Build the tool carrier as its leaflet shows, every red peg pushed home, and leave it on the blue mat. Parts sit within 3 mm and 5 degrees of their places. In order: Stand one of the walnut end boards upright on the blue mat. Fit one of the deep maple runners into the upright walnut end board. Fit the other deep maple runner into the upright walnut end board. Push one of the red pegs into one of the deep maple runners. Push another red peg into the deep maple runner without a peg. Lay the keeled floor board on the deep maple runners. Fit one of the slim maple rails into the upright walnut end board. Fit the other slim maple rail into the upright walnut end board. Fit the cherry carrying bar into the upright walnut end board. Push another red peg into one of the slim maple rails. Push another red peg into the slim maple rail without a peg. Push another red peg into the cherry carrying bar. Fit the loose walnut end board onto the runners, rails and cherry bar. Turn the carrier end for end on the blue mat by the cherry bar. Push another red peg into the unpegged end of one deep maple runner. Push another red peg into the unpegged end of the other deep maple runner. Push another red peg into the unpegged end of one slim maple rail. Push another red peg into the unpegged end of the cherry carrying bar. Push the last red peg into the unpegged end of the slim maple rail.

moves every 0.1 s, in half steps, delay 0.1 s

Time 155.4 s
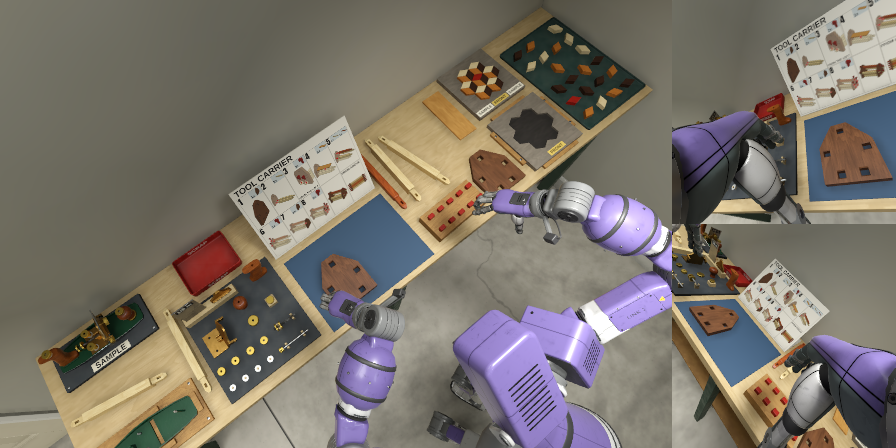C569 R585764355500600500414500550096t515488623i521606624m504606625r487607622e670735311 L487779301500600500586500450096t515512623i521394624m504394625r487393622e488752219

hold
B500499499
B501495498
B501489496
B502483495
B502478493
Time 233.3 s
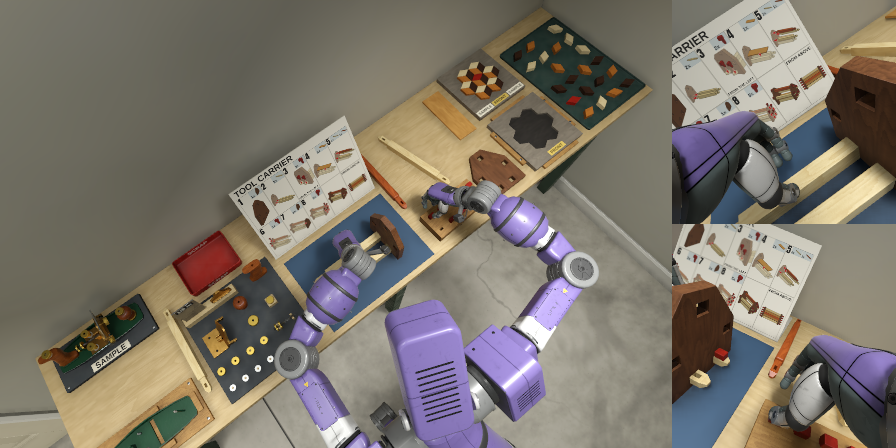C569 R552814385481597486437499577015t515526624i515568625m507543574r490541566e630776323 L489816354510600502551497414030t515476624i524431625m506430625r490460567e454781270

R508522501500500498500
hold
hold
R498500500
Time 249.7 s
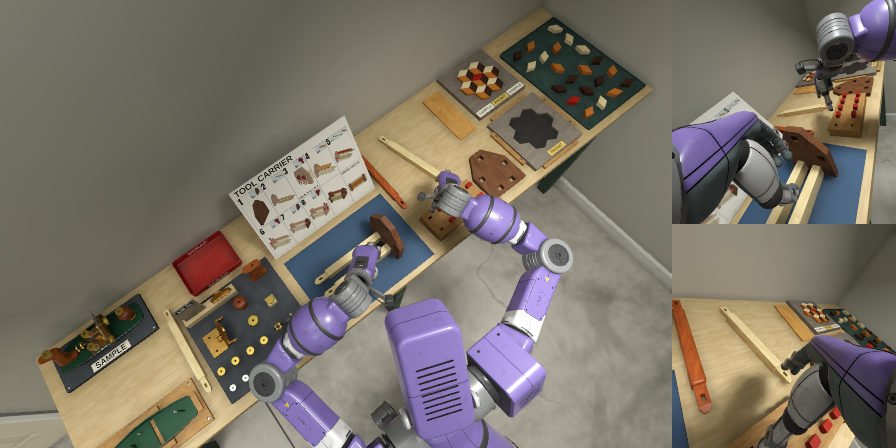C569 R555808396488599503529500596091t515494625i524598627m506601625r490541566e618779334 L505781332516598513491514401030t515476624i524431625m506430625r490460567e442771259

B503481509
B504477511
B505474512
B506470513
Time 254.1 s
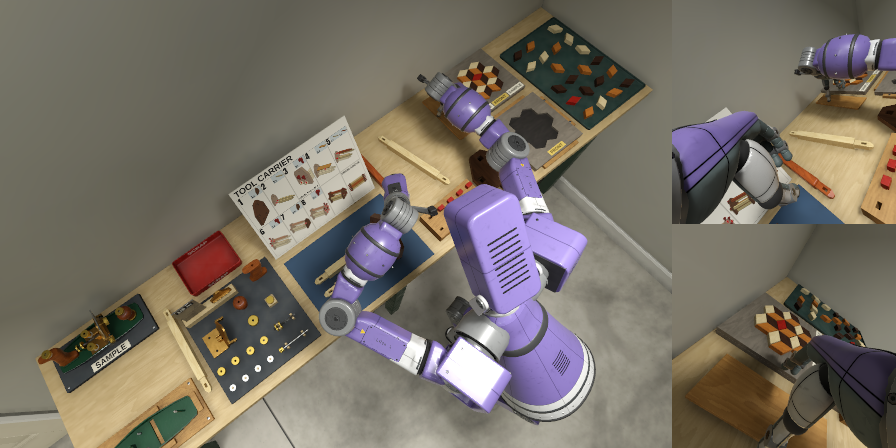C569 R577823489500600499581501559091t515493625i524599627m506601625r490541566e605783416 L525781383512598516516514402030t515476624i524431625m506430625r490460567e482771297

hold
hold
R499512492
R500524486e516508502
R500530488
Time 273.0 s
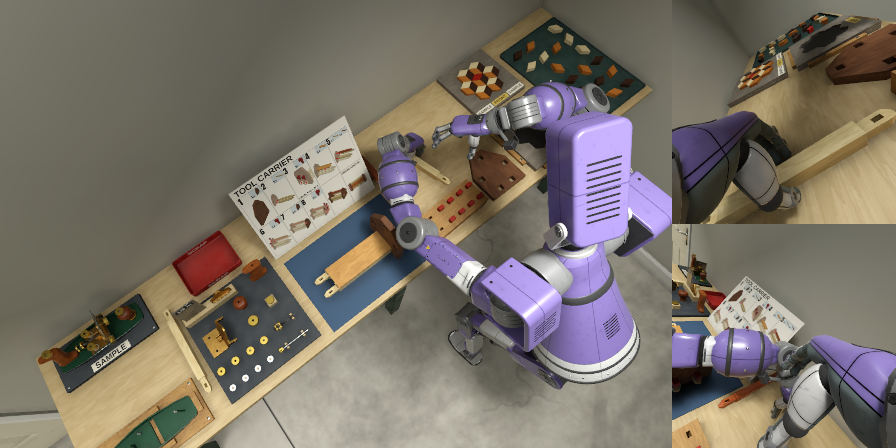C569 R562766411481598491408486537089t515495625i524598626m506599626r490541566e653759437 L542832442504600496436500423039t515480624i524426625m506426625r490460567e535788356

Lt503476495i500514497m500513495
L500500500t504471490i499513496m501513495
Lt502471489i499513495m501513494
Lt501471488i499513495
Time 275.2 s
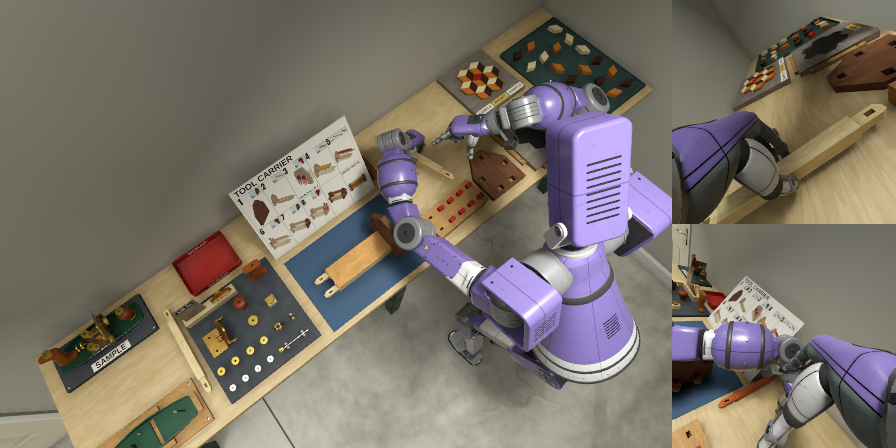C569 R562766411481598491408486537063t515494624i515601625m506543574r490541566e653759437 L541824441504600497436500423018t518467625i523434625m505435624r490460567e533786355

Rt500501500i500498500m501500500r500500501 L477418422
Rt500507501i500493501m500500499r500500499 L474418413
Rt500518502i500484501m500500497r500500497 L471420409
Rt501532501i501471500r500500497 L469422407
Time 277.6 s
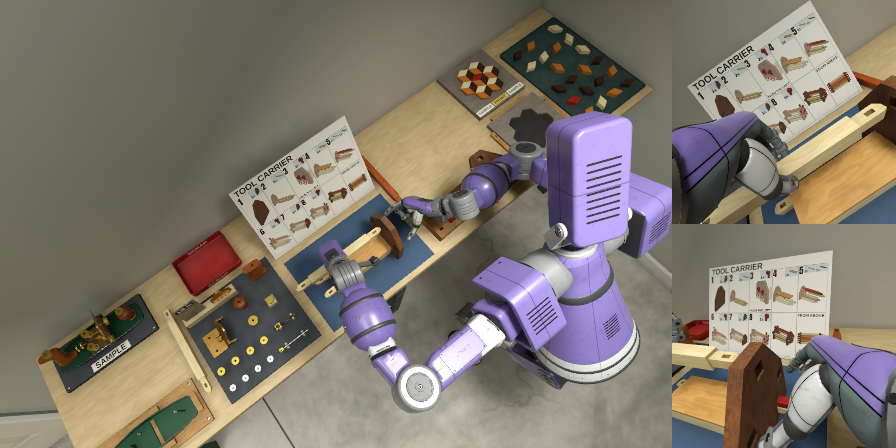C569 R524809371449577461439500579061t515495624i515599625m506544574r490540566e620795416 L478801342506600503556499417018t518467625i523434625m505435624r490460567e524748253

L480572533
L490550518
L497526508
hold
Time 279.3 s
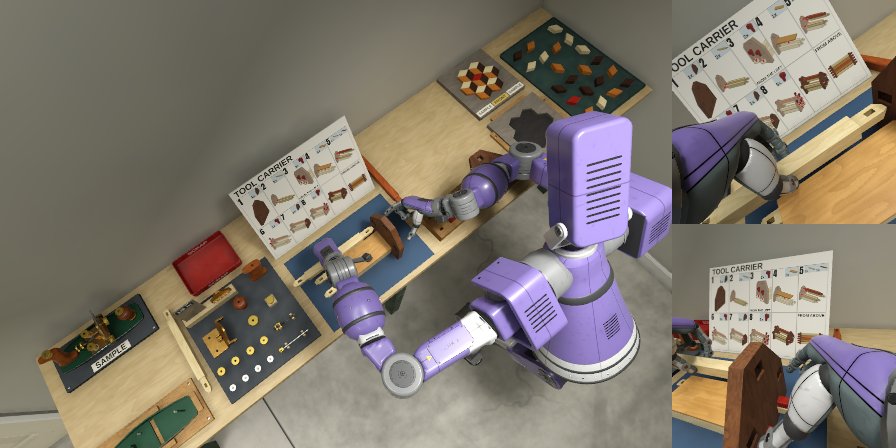C569 R524809371449577461439500579061t515495624i515599625m506544574r490540566e620795415 L474814348505600502556499417018t518467625i523434625m505435624r490460567e518759259

R481510495 L500500516499498496500
R490508497 L505500520497500496500
L508500517
L510498513
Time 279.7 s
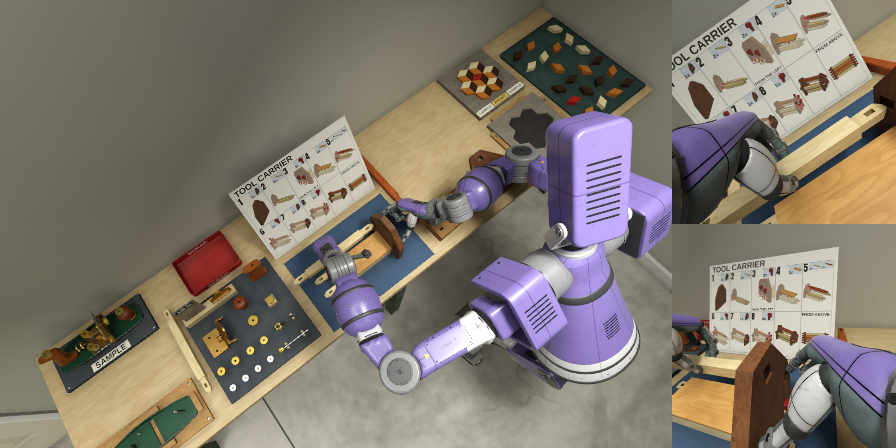C569 R520811370449577461439500580061t515495624i515599625m506544574r490540566e617796413 L474815350507600502556498417018t518467625i523434625m505435624r490460567e517763262

L509498509
L507500505
hold
L502500500
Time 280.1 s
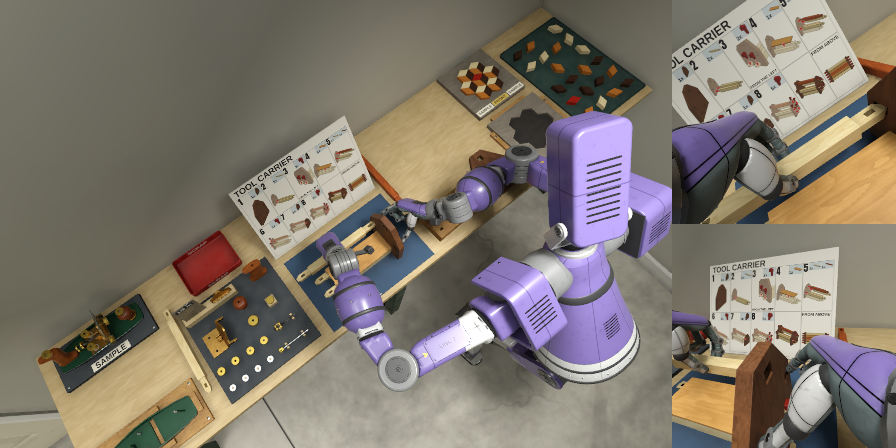C569 R520811370449577461439500580061t515495624i515599625m506544574r490540566e617796413 L476815352507600501556497417018t518467625i523434625m505435624r490460567e516764263

hold
hold
L505500503
L509500509
L514500512
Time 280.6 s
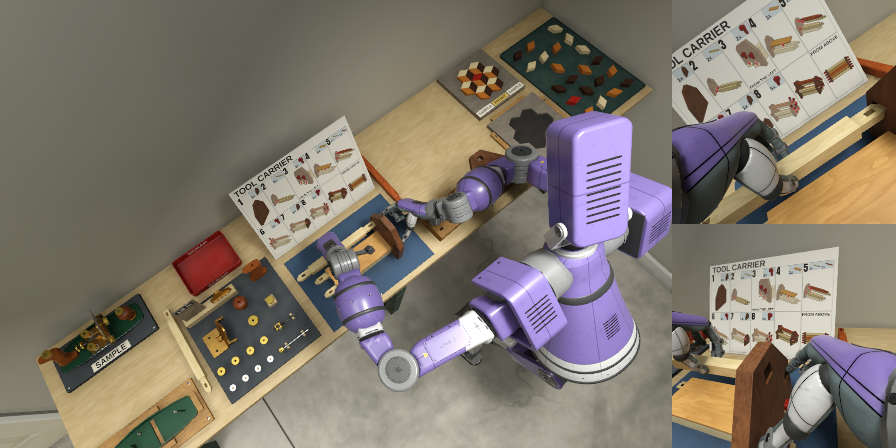C569 R520811370449577461439500580061t515495624i515599625m506544574r490540566e617796413 L476815352507600501556497417018t518467625i523434625m505435624r490460567e516764263

L516498514
L518498514
L520500515
L520500515
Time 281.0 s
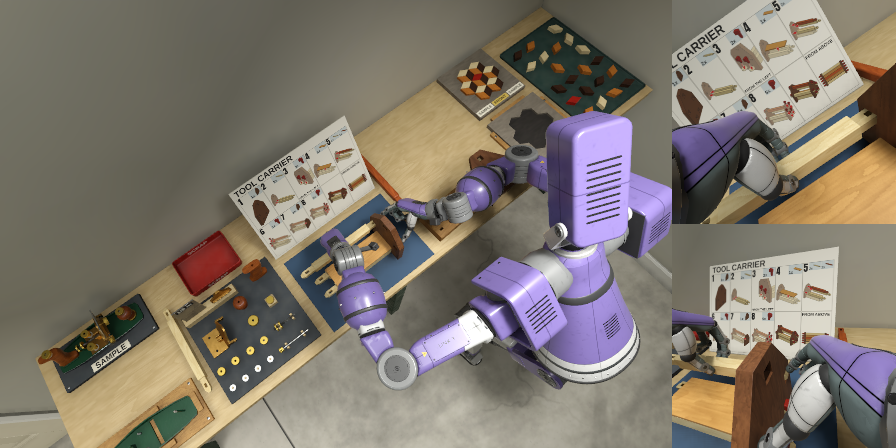C569 R520811370449577461439500580061t515495624i515599625m506544574r490540566e617796413 L480815355507600501556497417018t518467625i523434625m505435624r490460567e516765264

L520500515
L518500514500500498500
L512502510502500498500
R500504502495500497500 L507504505503500495500
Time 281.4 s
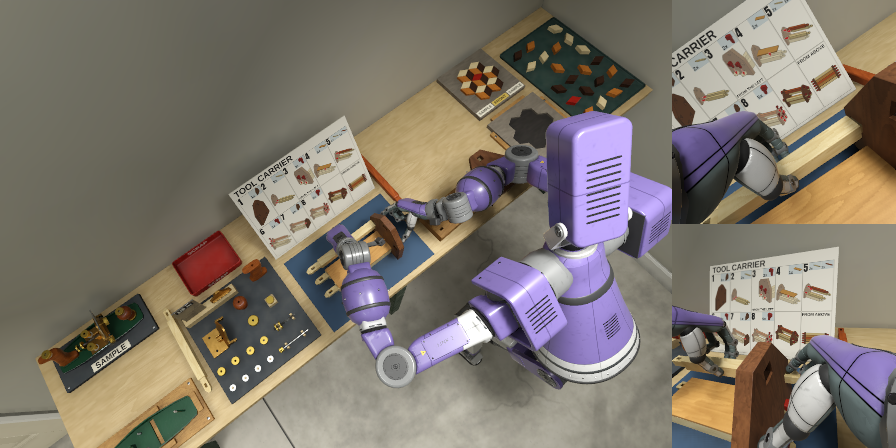C569 R520811370449577461439500580061t515495624i515599625m506544574r490540566e617796413 L484815358507600501556497417018t518467625i523434625m505435624r490460567e515767265

R498508502489500491500 L502506500503500495500
R498506502489500491500
R500506500
hold
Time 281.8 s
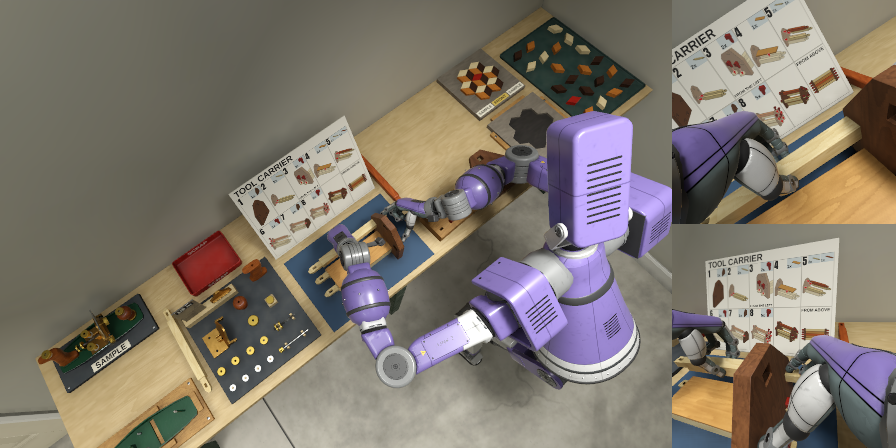C569 R520811370451576457440506579061t515495624i516599625m506544574r490540566e617796413 L485815359509600503556497417018t518467625i523433625m505435624r490460567e515767265

hold
Lt500483494i499509498m500508497
Lt500497500i500502500m500502500
Ri498499500 Lt500501500i500499500m500499500
Lt500501500i500499500m500499500
Lt500501500i500498500m500498500
Lt500502500i500498500m500498500
Lt499510499i500493500m500493500
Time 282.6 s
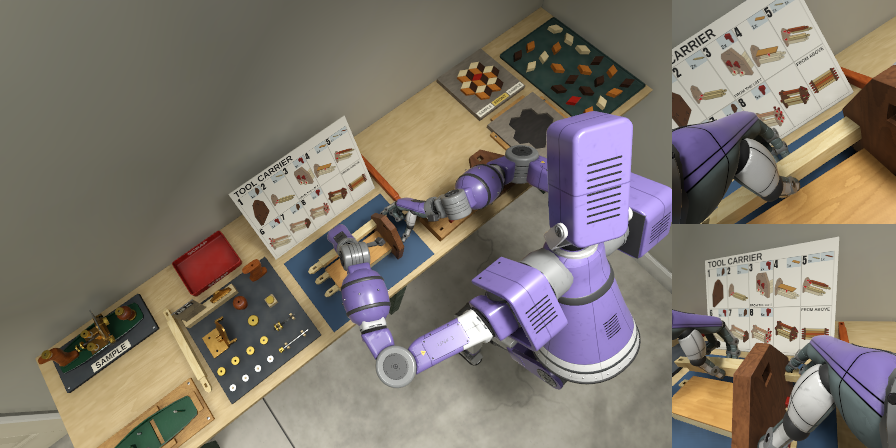C569 R520811370451576457440506579061t515495624i516599625m506544574r490540566e617796413 L485815359509600503556497417023t518470625i523431625m504432625r490460567e515767265

Lt498509499m501493500
Ri497499500 Li501497500m502496500
Li501501500m502501500
L498492500t499501500i500503500
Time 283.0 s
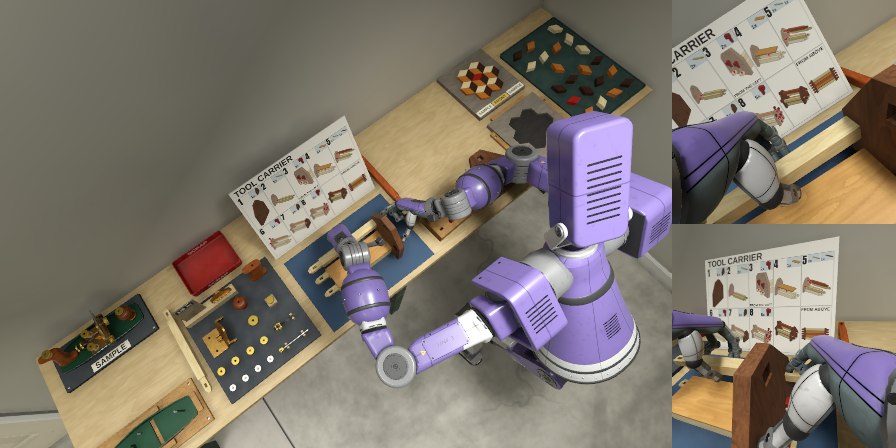C569 R520811370451576457440506579061t515495624i515599625m506544574r490540566e617796413 L485815359509600503556497417038t516478624i523425625m505425625r490460567e515767265

L498470500i500502500
R502504502 L500448500
R507498505 L500440500
R509492509i498498500 L500448500m500500501
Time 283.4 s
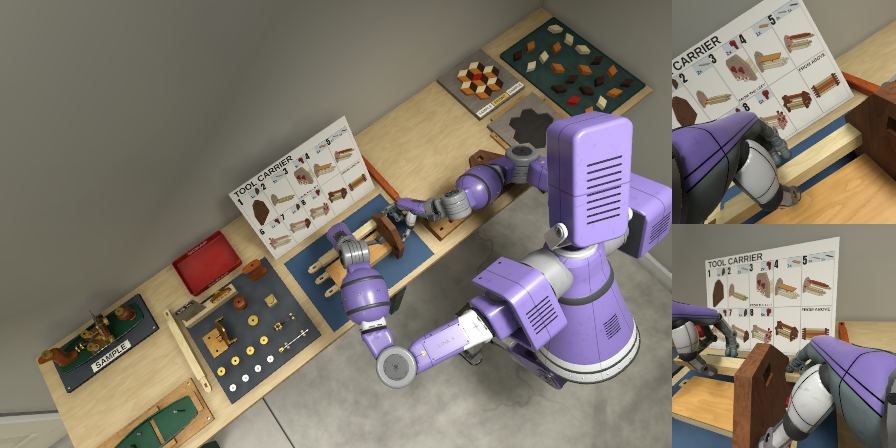C569 R520811370451576457439506579061t515495624i515599625m506544574r490540566e617796413 L485810359509600503556497417037t515479624i524428625m507427625r490460567e515766265

R512488510 L500472502
R509488507i501500500
R505492503i502501500
hold
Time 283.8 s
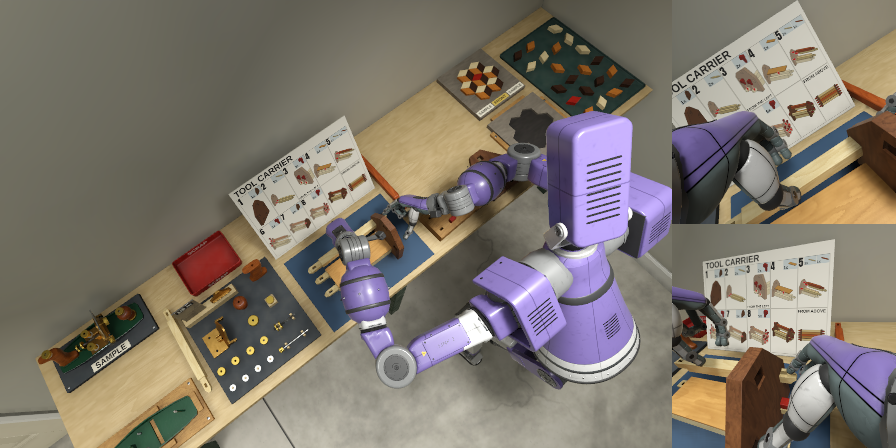C569 R522809372452576457440507579060t515495624i513597625m506544574r490540566e619795415 L485803359509600503556497417037t515479624i524428625m507427626r490460567e515766266

Ri501501500
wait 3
L500502500
hold
hold
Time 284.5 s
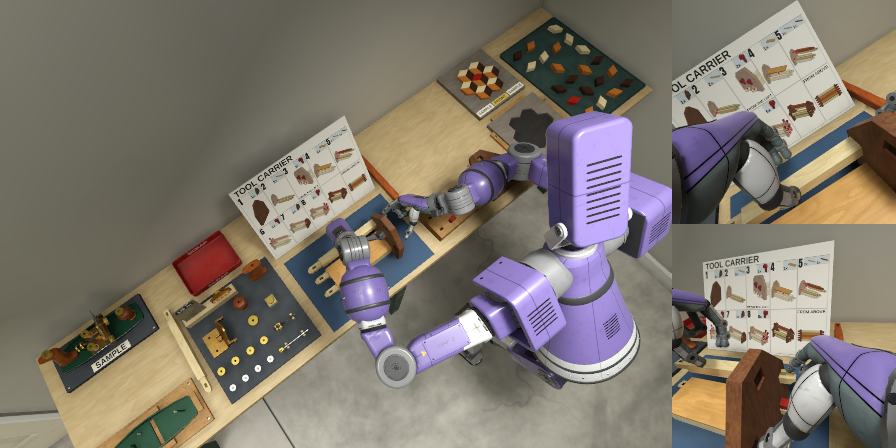C569 R522808372452576457440507579061t515495624i515599625m506544574r490540566e619795415 L485803359509600503556497417037t515479624i524428625m507427626r490460567e515766266

hold
R507482507506492499500 L490494501500488500500t500499500m500501499
R514460514514484498500e506460525 L478490505500476500500t500493499i500503500m500504499r500500498
R521436523522474497500e507436537 L465484509500462500500t500498500i500502500m500501500r500500499
R526420529529468494500 L455480510498450502500t500493499i500503500m500503500
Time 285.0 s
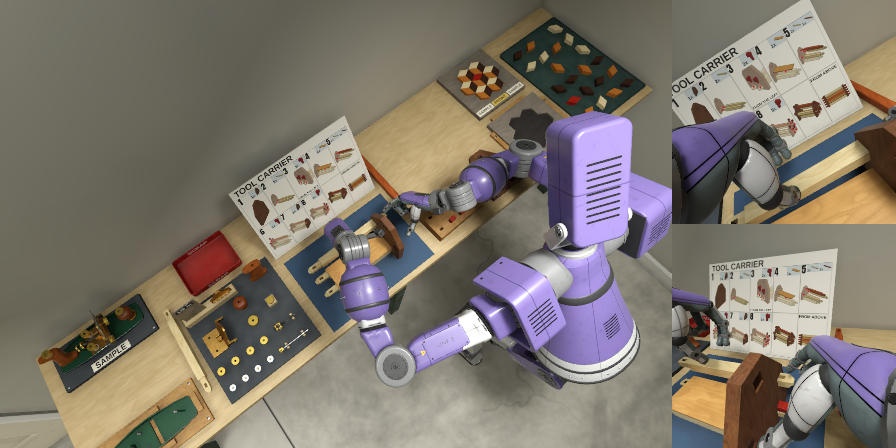C569 R524805373455579458435504576061t515495624i515599625m506544574r490540566e619791417 L483802359509599504563497422034t515477624i524428625m506429625r490460566e514767267

R531408534533462493500 L451476511498444502500t500502500i500499500m500499500r500500501
R533402536533460493500 L447474511498440502500i500499500m500499500
R533398536535456493500 L449474513498440502500e483516563
R533400534535458493500 L453478513498446502500
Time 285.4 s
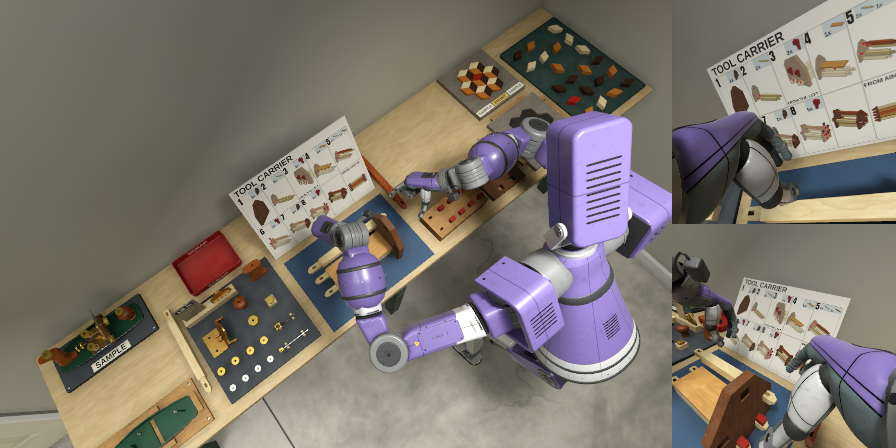C569 R530787380468589467418492557061t515495624i515599625m506544574r490540566e622775425 L472798361507600506587497451031t515476624i524429625m507429625r490460566e511772277

R533402534533460493500 L461480510499456504500
R530412528529464494500 L473488506498468502500
R523432523523470495500 L486494504500484502500
R516452516518478496500e513458504
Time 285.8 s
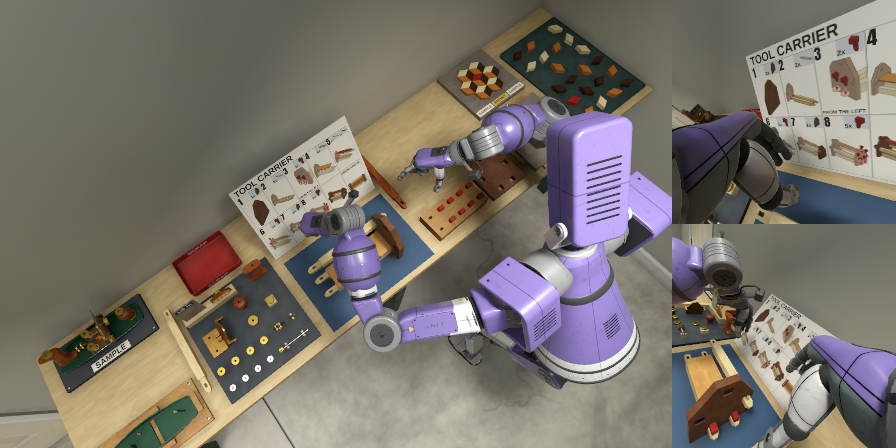C569 R537767387480596482405486529061t515495624i515599625m506544574r490540566e626759429 L464794363503600507598498482033t515477624i524429625m507429625r490460566e508774288

R509474509510488499500e506474501
hold
L500500500
hold
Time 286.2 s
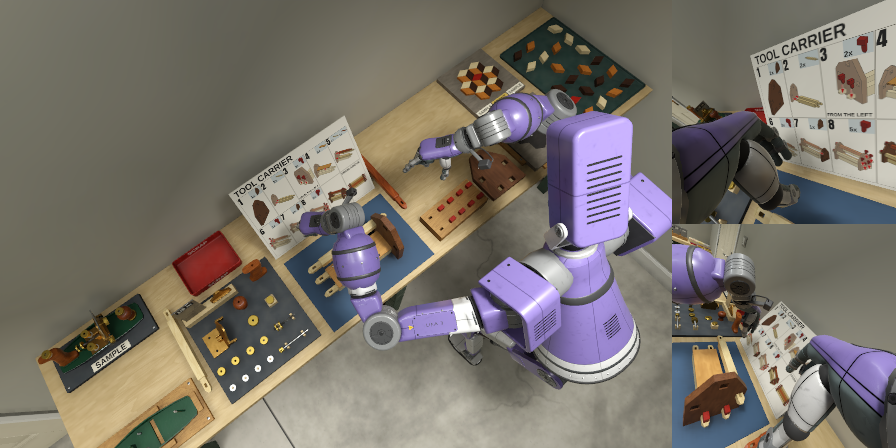C569 R540761390483598488403485517061t515495624i515599625m506544574r490540566e627753429 L464793364503600508599499484033t515477624i524429625m507429625r490460566e508774289

hold
B500502500
B500504500
B499507500
B499510500
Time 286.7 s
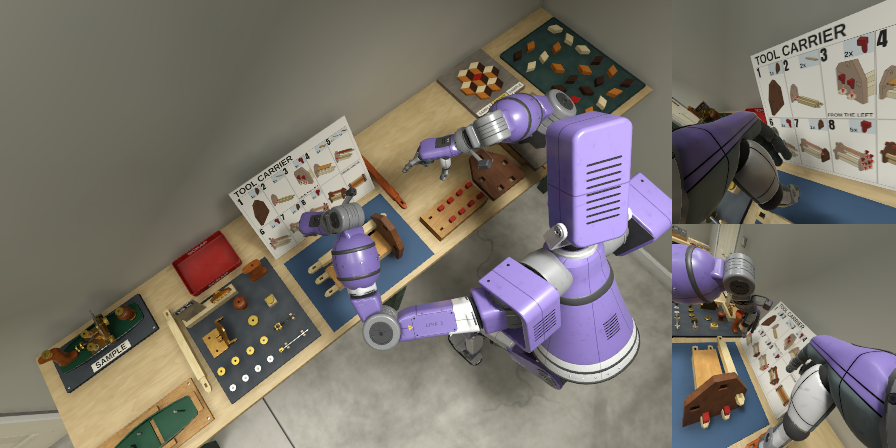C569 R539761390483598488403485518061t515495624i515599625m506544574r490540566e626753429 L463793363502600508599499483033t515477624i524429625m507429625r490460566e508774288

B498513500
B498517501
B498519501
L498500498 B498522500
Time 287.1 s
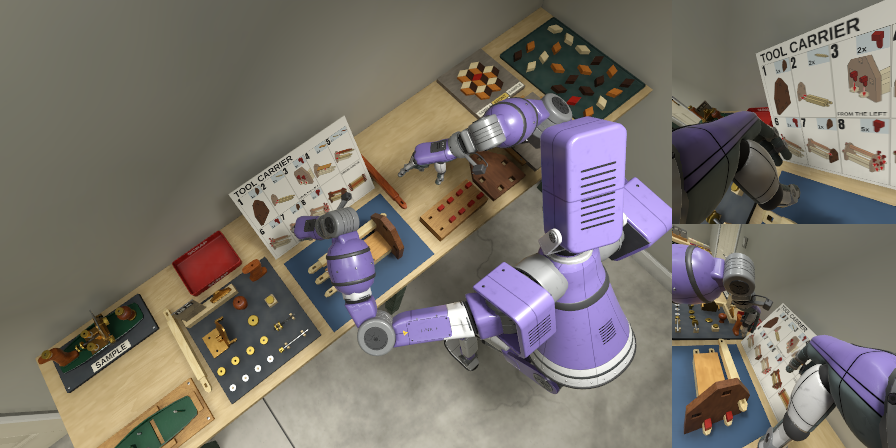C569 R536761386483598488403485518061t515495624i515599625m506544574r490540566e623753425 L460793360502600508599499483033t515477624i524429625m507429625r490460566e504774285

B497524500
B497527500
B496529501
B496532501
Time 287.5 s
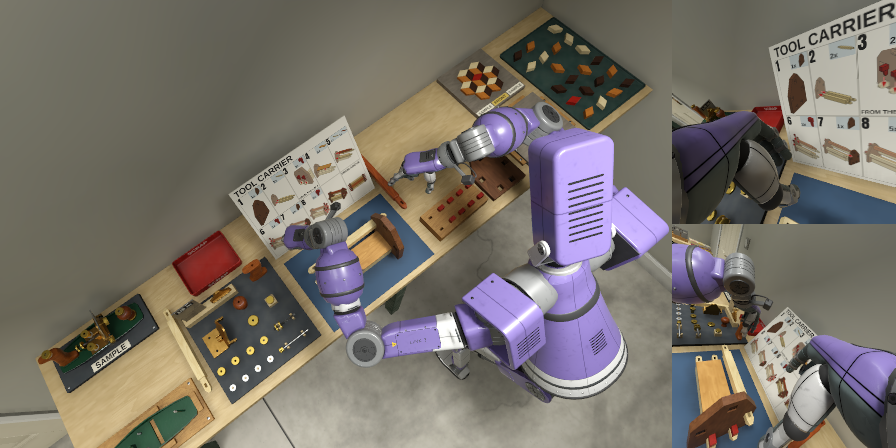C569 R528761379483598488403485518061t515495624i515599625m506544574r490540566e615753418 L452793353502600508599499484033t515477624i524429625m507429625r490460566e497774278

B496533501
B496535500
B496536500
B496538501
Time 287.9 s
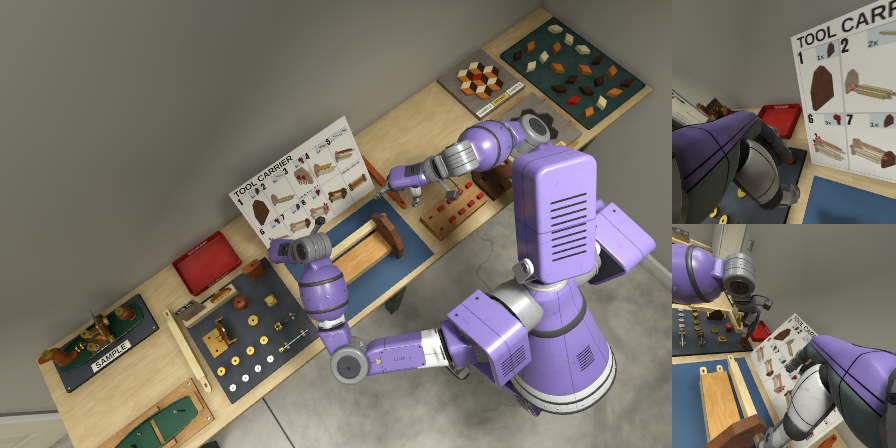C569 R520761370483598488403485517061t515495624i515599625m506544574r490540566e605753409 L444793344502600508599499484033t515477624i524429625m507429625r490460566e487774268

B496539501
B495540501
B495541500
B495541501
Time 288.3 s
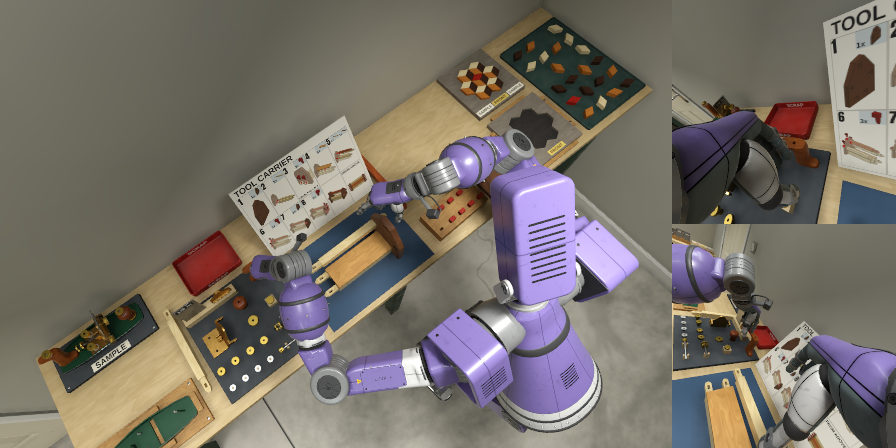C569 R508761359483598488403485517061t515495624i515599625m506544574r490540566e593753398 L432793333502600508599499484033t515477624i524429625m507429625r490460566e475774257

B495542501
B495542501
B495543500
B496541500
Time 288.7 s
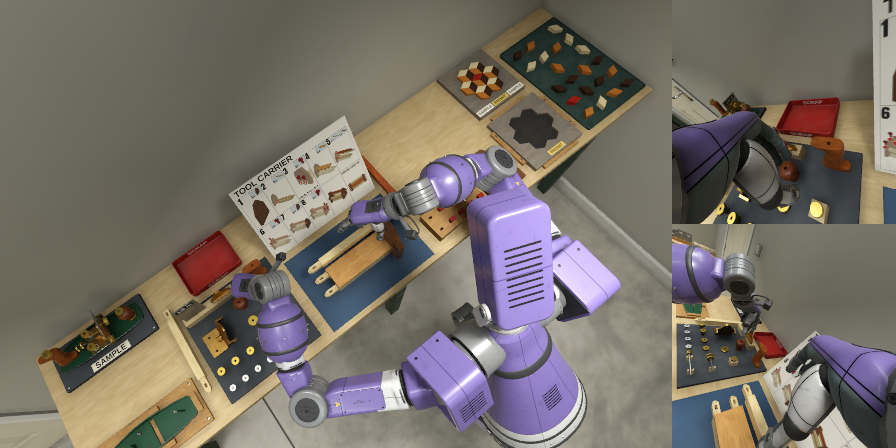C569 R494761346483598487403485517061t515495624i515599625m506544574r490540566e581753385 L418793319502600508599499484033t515477624i524429625m507429625r490460566e463774244

B496541501
B495540501
B495539501
B496538501
